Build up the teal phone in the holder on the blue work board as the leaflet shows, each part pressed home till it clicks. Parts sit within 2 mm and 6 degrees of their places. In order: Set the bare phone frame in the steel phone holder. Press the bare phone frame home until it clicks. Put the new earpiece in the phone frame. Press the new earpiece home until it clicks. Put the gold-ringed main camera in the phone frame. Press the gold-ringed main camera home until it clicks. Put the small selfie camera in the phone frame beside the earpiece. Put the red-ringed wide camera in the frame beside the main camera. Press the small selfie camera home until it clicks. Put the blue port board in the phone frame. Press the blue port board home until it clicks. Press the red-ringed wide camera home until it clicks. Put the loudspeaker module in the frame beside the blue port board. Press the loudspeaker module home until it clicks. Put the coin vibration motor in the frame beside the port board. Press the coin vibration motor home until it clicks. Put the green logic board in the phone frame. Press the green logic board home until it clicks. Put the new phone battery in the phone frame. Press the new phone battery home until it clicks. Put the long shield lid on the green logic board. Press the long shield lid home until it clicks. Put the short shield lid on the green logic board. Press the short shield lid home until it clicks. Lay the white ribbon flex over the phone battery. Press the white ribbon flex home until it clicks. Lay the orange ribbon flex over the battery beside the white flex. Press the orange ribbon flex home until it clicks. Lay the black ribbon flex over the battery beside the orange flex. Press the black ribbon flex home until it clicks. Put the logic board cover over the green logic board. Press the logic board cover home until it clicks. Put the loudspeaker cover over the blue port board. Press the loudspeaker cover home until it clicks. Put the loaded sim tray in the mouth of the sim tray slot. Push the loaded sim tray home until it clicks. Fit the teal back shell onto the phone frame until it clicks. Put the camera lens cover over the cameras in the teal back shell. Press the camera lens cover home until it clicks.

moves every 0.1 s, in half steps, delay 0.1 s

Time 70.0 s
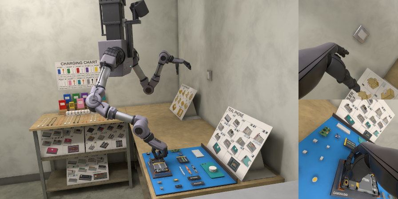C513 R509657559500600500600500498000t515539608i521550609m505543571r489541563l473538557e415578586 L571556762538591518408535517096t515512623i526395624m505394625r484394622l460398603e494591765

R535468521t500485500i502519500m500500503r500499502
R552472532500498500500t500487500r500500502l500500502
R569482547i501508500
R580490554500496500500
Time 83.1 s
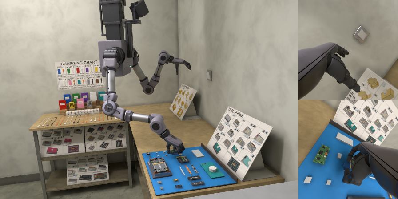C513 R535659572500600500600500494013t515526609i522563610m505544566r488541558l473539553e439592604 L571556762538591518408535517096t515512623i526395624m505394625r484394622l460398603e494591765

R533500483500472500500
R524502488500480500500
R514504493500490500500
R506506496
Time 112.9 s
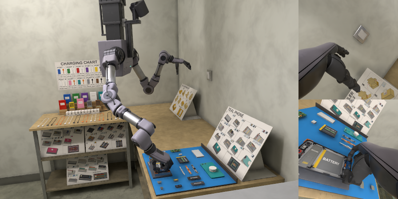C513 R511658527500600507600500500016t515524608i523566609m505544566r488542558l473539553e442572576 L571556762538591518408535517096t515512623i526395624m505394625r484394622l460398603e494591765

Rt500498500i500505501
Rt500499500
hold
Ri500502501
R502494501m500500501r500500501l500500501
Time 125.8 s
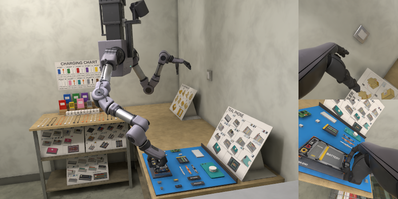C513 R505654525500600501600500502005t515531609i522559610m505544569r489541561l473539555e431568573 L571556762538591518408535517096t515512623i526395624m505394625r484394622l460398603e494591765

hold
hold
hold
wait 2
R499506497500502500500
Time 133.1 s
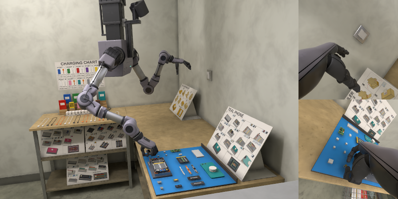C513 R494662573500600500600500495004t516533608i522560609m505543574r489540566l473538560e401577595 L571556762538591518408535517096t515512623i526395624m505394625r484394622l460398603e494591765

R500504500500500500500
hold
hold
Rt500503500i500499500
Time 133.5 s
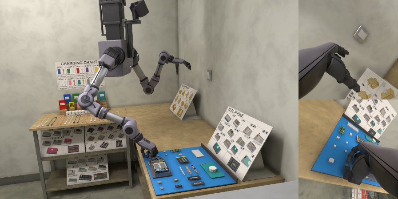C513 R494663573500600500600500494004t516533608i522560609m505543574r489540566l473538560e401577595 L571556762538591518408535517096t515512623i526395624m505394625r484394622l460398603e494591765

Rt500506500i500496500
Ri500496500
Ri500495500
Rt500498500i500500501
Rt500500499i500499499m500500499r500500499l500500499
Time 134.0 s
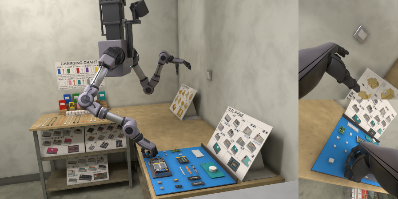C513 R494663573500600500600500494000t516537609i522556610m505543574r489540566l473538560e401577595 L571556762538591518408535517096t515512623i526395624m505394625r484394622l460398603e494591765

Rm500500498r500500498l500500498
R500492500t500502499i500498499m500500497r500500497
R501482498l500500498
R505472489
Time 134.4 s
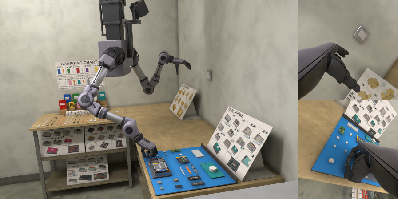C513 R494662573500600500600500494000t515537608i522556609m505543571r489540564l473538558e401576594 L571556762538591518408535517096t515512623i526395624m505394625r484394622l460398603e494591765

R512466477r500501499
R523462460500502500500
R531462444
R539466425500502500500
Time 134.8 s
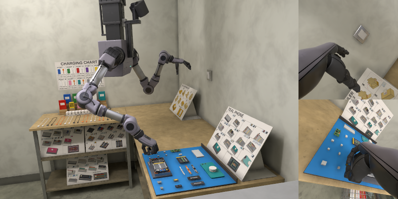C513 R497655566500600500600500493000t515537608i522556609m505543571r489541562l473538557e403570584 L571556762538591518408535517096t515512623i526395624m505394625r484394622l460398603e494591765

R543474416500502500500
R548484407500504500500
R550492404500504500500
R549498405500504500500
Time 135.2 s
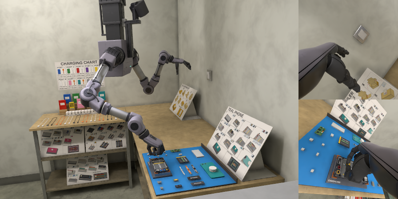C513 R506650548500600501600500491000t515537608i522556609m505543571r489541562l473538557e416568577 L571556762538591518408535517096t515512623i526395624m505394625r484394622l460398603e494591765

R545506415
R537514429498502499500
R528518447
R515518467497502501500
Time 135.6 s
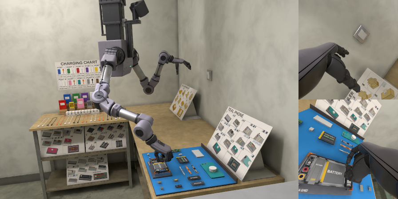C513 R515652531501600501599499490000t515537608i522556609m505543571r489541562l473538557e433573577 L571556761538591518408535517096t515512623i526395624m505394625r484394622l460398603e494591764

R509516482
R503512493
R501508498
hold
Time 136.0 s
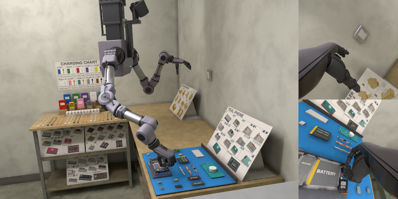C513 R517655527500600500599500489000t515537608i522556609m505543571r489541562l473538557e438574578 L571556762538591518408535517096t515512623i526395624m505394625r484394622l460398603e494591765

hold
hold
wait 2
R500506500
R498510499
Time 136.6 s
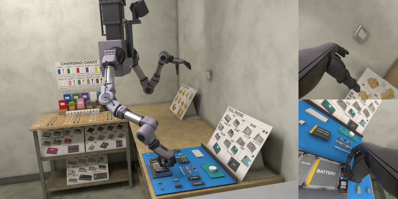C513 R517655527500600500599500489000t515537608i522556609m505543571r489541562l473538557e438574578 L571556762538591518408535517096t515512623i526395624m505394625r484394622l460398603e494591765

R497510501
R498508499
R500506500
R502504501t501501500
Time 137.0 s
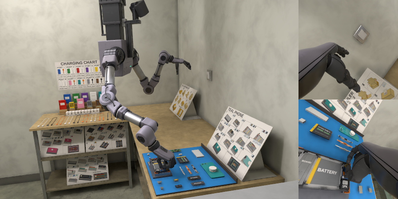C513 R516657527500600500599500489000t515537608i522556609m505543571r489541562l473538557e439575579 L571556762538591518408535517096t515512623i526395624m505394625r484394622l460398603e494591765

Rt500501500i500499500
Rt500499500i500501500
hold
Rt500498500i500502500
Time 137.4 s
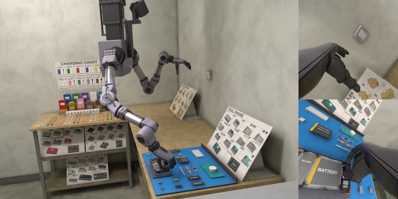C513 R517658527500600500599500489000t515537608i522556609m505543571r489541562l473538557e440575579 L571556762538591518408535517096t515512623i526395624m505394625r484394622l460398603e494591765

Rt500497500i500504500m500500501r500500502l500500501
Rt500497500m500500502r500499503l500500502
Rm500500503l500500502
R500498500
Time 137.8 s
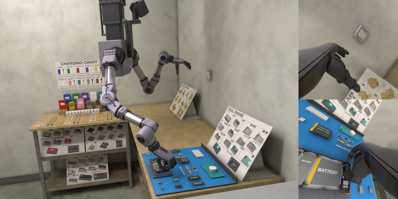C513 R517658527500600500599500489003t515534608i522560609m505543572r489540565l473538558e440575579 L571556762538591518408535517096t515512623i526395624m505394625r484394622l460398603e494591765

R500494500r500500501l500500501
R499488497t500503500i500499500
R499486493500492500500t500505500i499495500
R500488489500484500500
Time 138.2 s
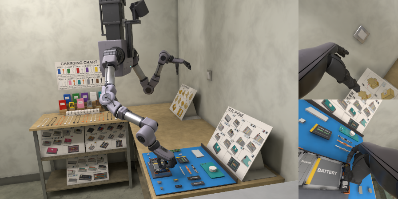C513 R517656527500600500599500490002t515535608i522560609m505543574r489540566l473538559e439574578 L571556762538591518408535517096t515512623i526395624m505394625r484394622l460398603e494591765

R502492490502488501500t500503500i499495500
R502496494502494501500t500503500i499495500
Rt500503500i499495500
R498500499500498500500t500503500
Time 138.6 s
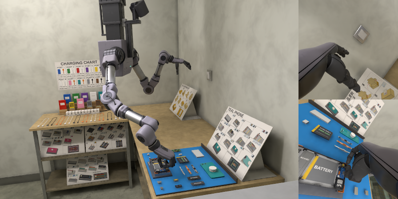C513 R517655525500600500600500497000t515539608i521553610m505543574r489540566l473538559e442573577 L571556762538591518408535517096t515512623i526395624m505394625r484394622l460398603e494591765

Rt500501500i500499500
Rt501501499i500498499m500500499r500500499l500500499
R501502503m500500498r500500498l500500498
R501506509m500500498r500500498
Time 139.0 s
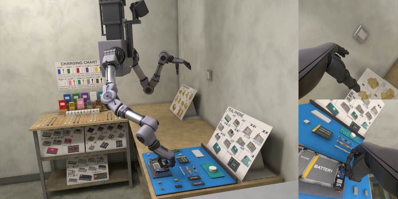C513 R517655525500600500600500498000t516540608i521551610m505543573r489540565l473538558e442573577 L571556762538591518408535517096t515512623i526395624m505394625r484394622l460398603e494591765

R501510513i500498499m500500498r500500498
R499512513
R500512506
R499514502
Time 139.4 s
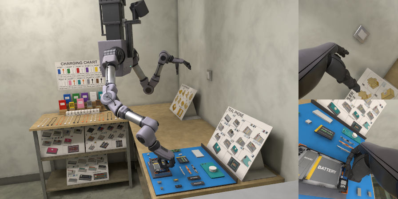C513 R517657527500600500600500498000t516540608i521550610m505543571r489540563l473538557e441574578 L571556762538591518408535517096t515512623i526395624m505394625r484394622l460398603e494591765

R499516502
R496518505
R493520506
R493520506t500502501
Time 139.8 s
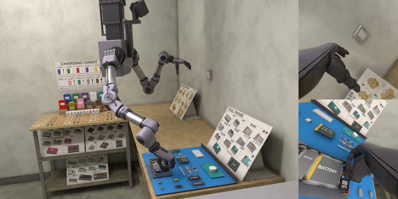C513 R517658527500600500600500498000t516539607i521550608m505543571r489540563l473538557e442574578 L571556761538591518408535517096t515512623i526395624m505394625r484394622l460398603e494591765

hold
hold
R491508505
R491498505
R494488504
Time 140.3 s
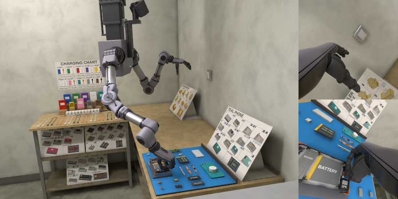C513 R517658528500600500600500498000t516540607i521550609m505543571r489540563l473538557e441574578 L571556761538591518408535517096t515512623i526395624m505394625r484394622l460398603e494591765

R497478503
R499468502
R500464500
R500470500
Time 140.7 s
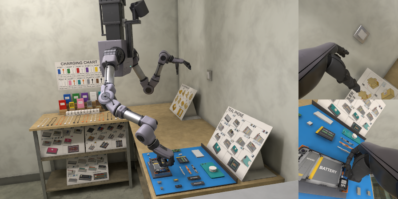C513 R516653528500600500600500498000t515540609i521550610m505543571r489540563l473538557e436572576 L571556762538591518408535517096t515512623i526395624m505394625r484394622l460398603e494591765

R500482500
R502492501
hold
hold
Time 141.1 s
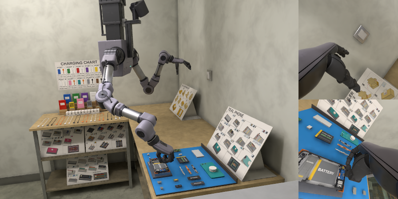C513 R516649528500600500600500498000t515540609i521550610m505543571r489540563l473538557e434570575 L571556762538591518408535517096t515512623i526395624m505394625r484394622l460398603e494591765

hold
Rt500500501i500500501
Rt500493507i501512511m500500501
Rt498474515i503532517m500500502r500500501
Rt500460514i504547512m500500503r500500502l500500501
Rt501459506i504540502r500500503l500500502
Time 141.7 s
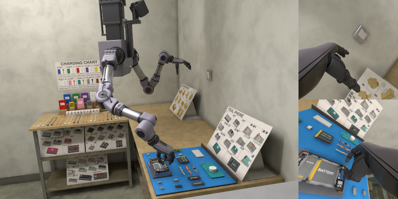C513 R516649528500600500600500498033t514515624i524583627m505543573r489540564l473538558e434570575 L571556762538591518408535517096t515512623i526395624m505394625r484394622l460398603e494591765

Rt501476500i502521497
Rt501488498i501507498
Rt500495499
Rt500496499
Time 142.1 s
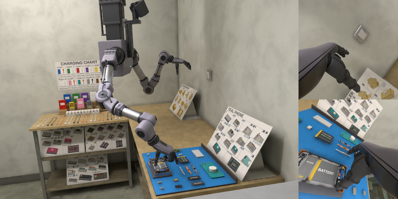C513 R516649528500600500600500498071t515488623i526605624m505543574r489540566l473538559e434570575 L571556762538591518408535517096t515512623i526395624m505394625r484394622l460398603e494591765

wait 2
R501494507t500509501i499493501
R504488517t500512501i499489501
R507486531t500514501i499488501
R512488546500498500500t500507500i500495500
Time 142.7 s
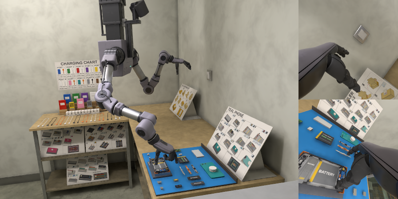C513 R517648530500600500600500498057t515498624i525595626m505543574r489540566l473538559e432570575 L571556762538591518408535517096t515512623i526395624m505394625r484394622l460398603e494591765

R518492563500496500500t500505500i500495500
R521494575500496500500t500504500i500498500r500500499
R525496588500496500500i500497500m500500499l500500499
R526500597500494500500t499500500m500500501r500500501l500500501
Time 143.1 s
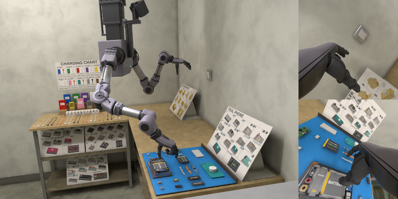C513 R521646544500600500600500500047t515505624i524590626m505543574r489540566l473538559e427574579 L571556762538591518408535517096t515512623i526395624m505394625r484394622l460398603e494591765

R530502603501494498500t500499500r500500501
R530504603501494498500m500500501l500500501
R529508604500494500500
R529512600500494500500
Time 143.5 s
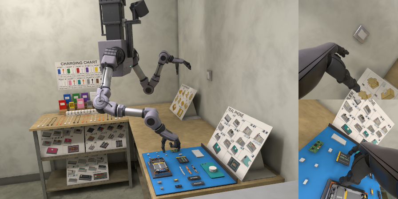C513 R527646566501600500600499504047t515505624i524589626m505543575r489540566l473538560e428585592 L571556762538591518408535517096t515512623i526395624m505394625r484394622l460398603e494591764

R529516598500494500500
R526520590500494500500
R521522575
R515524554502498501500
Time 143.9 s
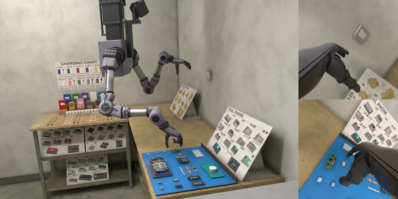C513 R533650586500600500600500508047t515504624i524589626m505543575r489540566l473538560e433594609 L571556762538591518408535517096t515512623i526395624m505394625r484394622l460398603e494591764

R509522532
R505518515
R500512504
R499508502
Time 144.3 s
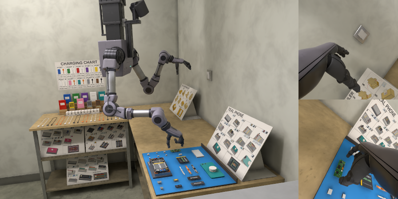C513 R535654592500600500600500509047t515504624i524589626m505543575r489540566l473538560e435596614 L571556762538591518408535517096t515512623i526395624m505394625r484394622l460398603e494591765

hold
hold
hold
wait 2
R499512502
